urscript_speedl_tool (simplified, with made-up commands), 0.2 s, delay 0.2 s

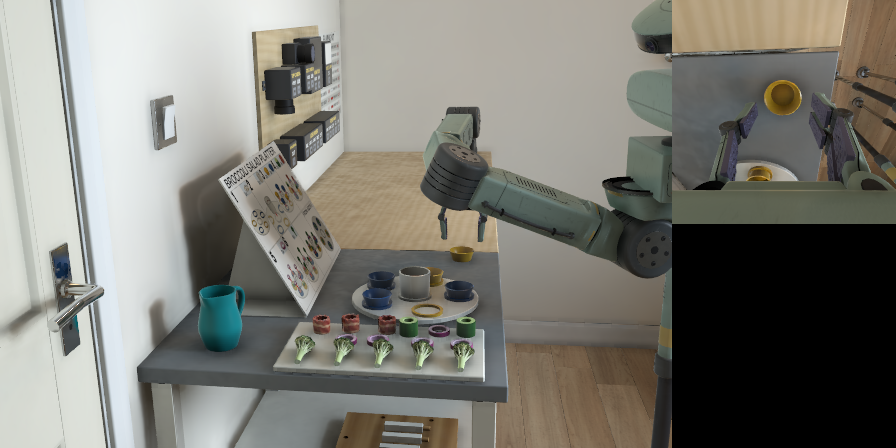R 267 480 1657, 1 100 -1, 98 -1 -22, 68. Base. Camera 545, -1 26 96, 100 3 0

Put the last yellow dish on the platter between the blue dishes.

speedl(in_tool([0.000, 0.000, 0.000, 0.00, 0.00, 0.00]), a=5)
rq_move(111)
set_base([0.000, 0.000, 0.00])
